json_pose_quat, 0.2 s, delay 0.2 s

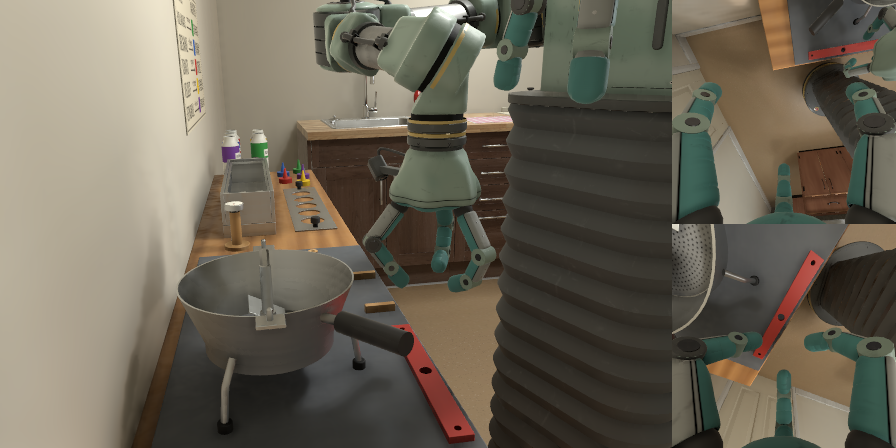R 464 52 130, 0 -1 -100, -93 36 0, 50, tips 0 -35 137, 28 16 134, -28 16 134. L 505 266 353, 0 0 -100, 0 -100 0, 142, tips 0 82 147, 71 -41 147, -71 -41 147. Base. Camera 824 493 362, -46 -84 -28, -88 48 -3
{"right": {"position": [0.464, 0.052, 0.130], "rotation": [0.002, 0.567, -0.824, 0.002], "gripper": 0.050, "thumb": [0.000, -0.035, 0.137], "index": [0.028, 0.016, 0.134], "middle": [-0.028, 0.016, 0.134]}, "left": {"position": [0.505, 0.266, 0.353], "rotation": [0.001, 1.000, 0.000, -0.001], "gripper": 0.142, "thumb": [0.000, 0.082, 0.147], "index": [0.071, -0.041, 0.147], "middle": [-0.071, -0.041, 0.147]}, "base": [0.000, 0.000, 0.000]}

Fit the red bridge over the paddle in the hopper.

{"right": {"position": [0.463, 0.053, 0.051], "rotation": [0.002, 0.567, -0.824, 0.001], "gripper": 0.049, "thumb": [0.000, -0.033, 0.134], "index": [0.029, 0.016, 0.134], "middle": [-0.028, 0.017, 0.133]}, "left": {"rotation": [0.000, 1.000, 0.000, -0.001]}}
